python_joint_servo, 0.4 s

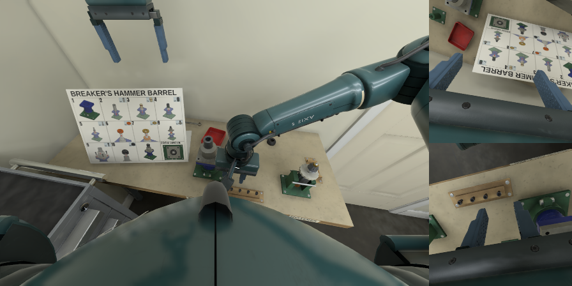R joints 101 23 -116 122 -93 66 -72, 323 -58 114, 1 0 -100, 17 99 0, 41. L joints 130 30 -113 77 -57 97 -138, 499 184 407, 0 0 -100, 0 100 0, 110. Torso joints 401. Base. Head 0 50. Camera 106 0 545, 64 0 -77, 0 -100 0
right.servo_j([1.765, 0.397, -2.028, 2.135, -1.628, 1.156, -1.263])
right.gripper.move(0.041)
left.servo_j([2.266, 0.532, -1.968, 1.350, -0.998, 1.694, -2.407])
left.gripper.move(0.110)
torso.move(0.401)
base.move(0.000, 0.000, 0.000)
head.move(0.005, 0.871)

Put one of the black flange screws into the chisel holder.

right.servo_j([1.660, 0.357, -2.113, 2.077, -1.763, 1.089, -1.237])
left.servo_j([2.265, 0.534, -1.969, 1.353, -0.999, 1.691, -2.406])
torso.move(0.402)
head.move(0.004, 0.869)
